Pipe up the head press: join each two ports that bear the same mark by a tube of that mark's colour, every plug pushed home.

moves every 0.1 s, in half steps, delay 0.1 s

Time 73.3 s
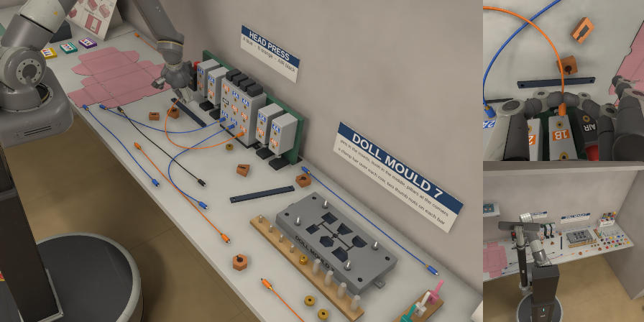C541 R460756634507596529438482576000t500488658i530596676m500508661r470595676e410606588

R527502522e503518514
Rt500521485i500498500m500467473r500499500e500506504
R502498501t500518488i500496502m500471478r500496502
Rt500515490i500493503m500475482r500492503
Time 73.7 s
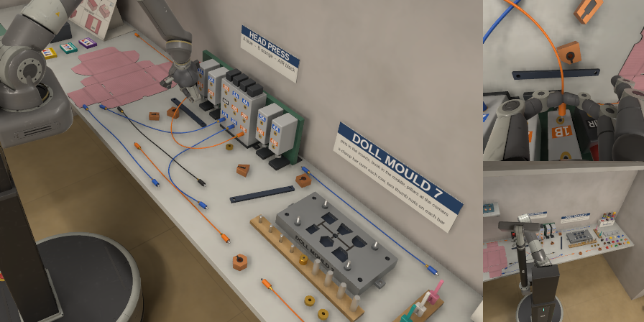C541 R464756637507595529438482576000t500488658i530594677m500508661r470594676e410608590

Rt500512493i500493503m500480487
Ri500517491r500517491
Ri500521489r500521489
Ri500521488r500521489
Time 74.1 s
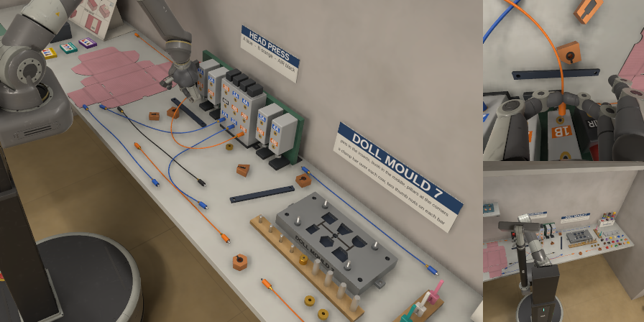C541 R463756637508595529438482576000t500487658i530602673m500508661r470602673e410608590

Ri500520486r500520487
Ri500517487r500515489
Rr500513490
Ri500507494r500508493
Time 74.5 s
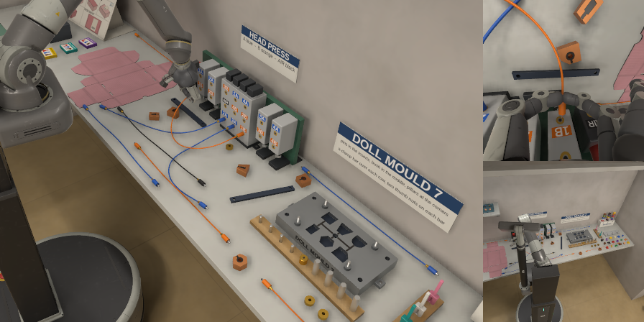C541 R463756637508595529438482576000t500487659i530623658m500508661r470621660e410608590

hold
hold
hold
R509504504498504499500
R518506510498506499500
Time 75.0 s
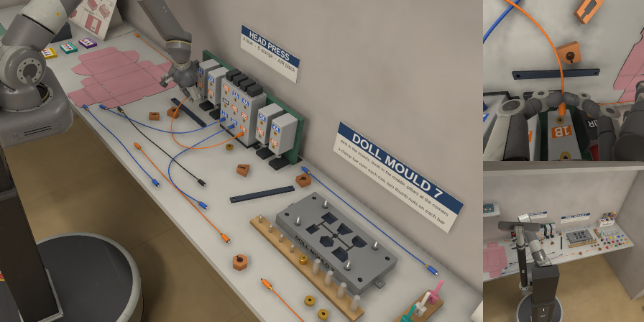C541 R464756637508595529438482576000t500487659i530625656m500508661r470626656e410609591

R514504513
R512500507
R509498504501502498500
R507498505
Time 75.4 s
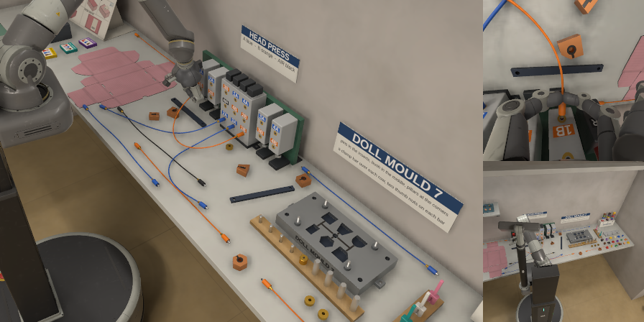C541 R467757639509596528440483578000t500487659i530625656m500508661r470626656e410611592

R504494506
R503490503
R504486502
R504484502
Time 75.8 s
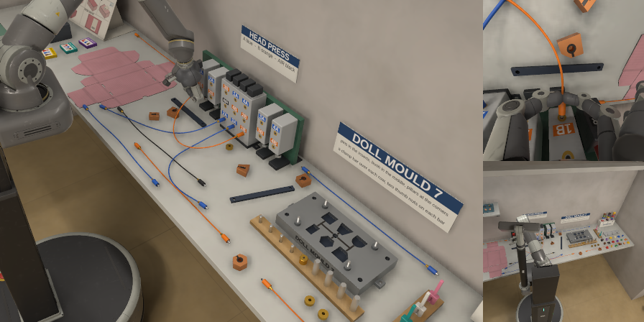C541 R467756639509596528440483578000t500487659i530625656m500507661r470626656e409610592

R506482502
R506482501
R508482501
R510482502
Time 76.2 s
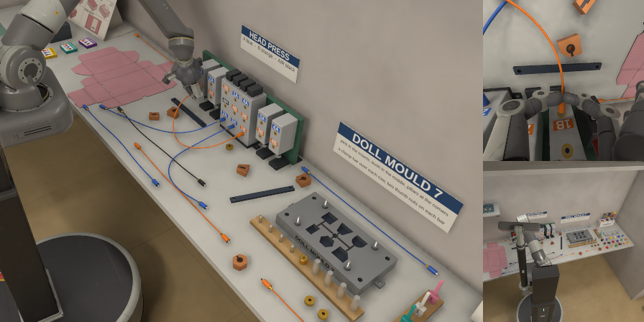C541 R466754639509596528440483578000t500487659i530625656m500508662r470626656e408609592

R510484507501500498500
R513488510
R517492512
R519492512
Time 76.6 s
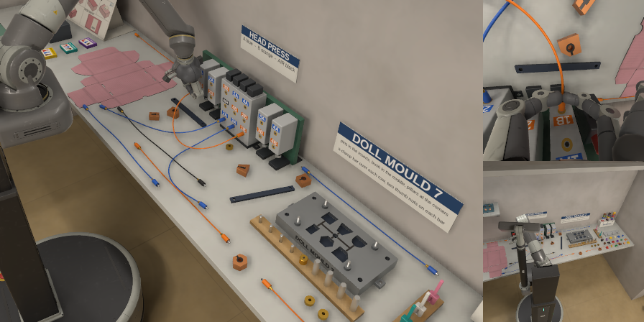C541 R467753639508596527440483578000t500487659i530625656m500508662r470626656e407609592

R521492513
R521492513
R520492515
R523492516
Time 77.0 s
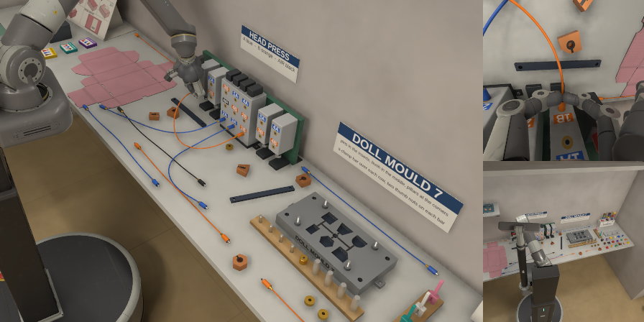C541 R468753639508596527440483578000t500487659i530625656m500508662r470626656e407609593

hold
hold
R510494507
R502496501
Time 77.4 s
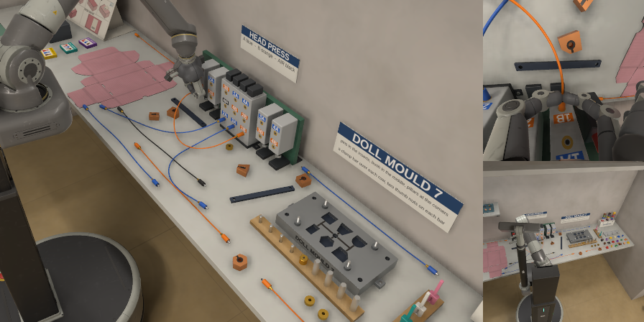C541 R468753640508596527440483578000t500487659i530625656m500508662r470626656e407609593

R499498497
R499498497
hold
hold
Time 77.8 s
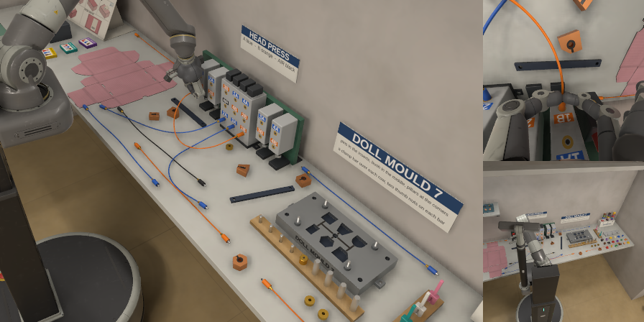C541 R468753639509596528440483578000t500487659i530625656m500508662r470626656e407608592

Rt500495498i500499501m500508498r500499501
Rt500486498m500518497
Rt500484498m500521496
Rt500488499m500515499
Rt500496500m500503501
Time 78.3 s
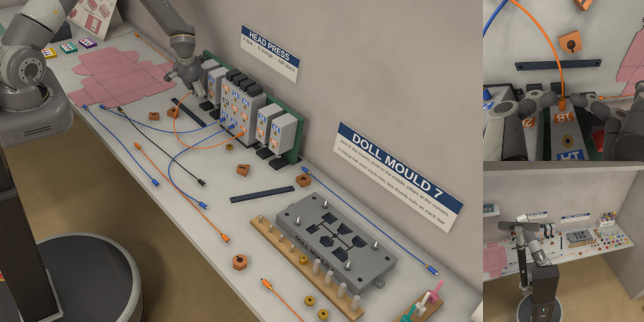C541 R468752639509596528440483578028t500474657i530625657m500526658r470625656e407608592

Rt500501501
Rt500502501
Rm500498501
R498496499
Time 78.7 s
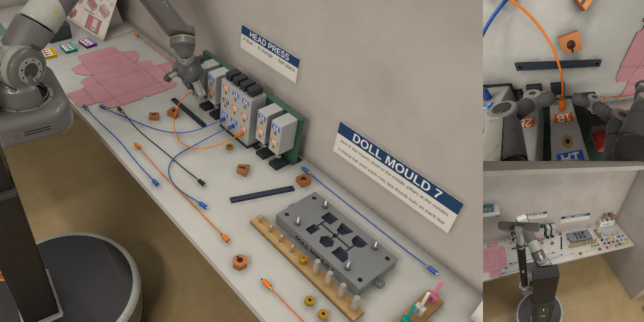C541 R468752639509596528440483578026t500474658i530625657m500524660r470625657e407608592

R497492497m500499500
R494486493
R493484491
R490484487e497482486
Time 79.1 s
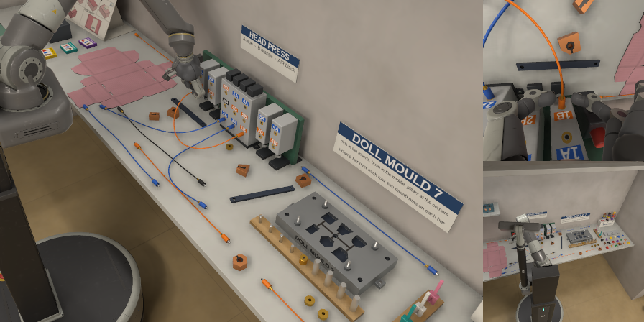C541 R467750638509596528440483578025t500475658i530625657m500523660r470625657e406606591

R482484481
R475480476
R469480476500498500500
R464482478500496500500
